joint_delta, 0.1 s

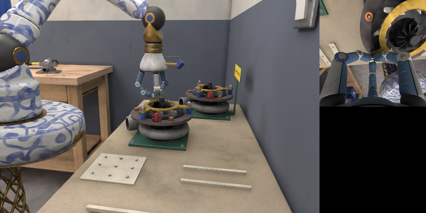R joints -82 40 -68 113 44 59 120, 414 214 114, -1 1 -100, -60 -80 0, 9, tips 0 -12 132, 11 6 132, -11 6 132. Torso joints 522. Base. Camera 580 -574 317, -17 94 -28, 98 18 1

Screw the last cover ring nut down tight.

R500498501501497499493491t500504497i495497497m505497497 B500500500
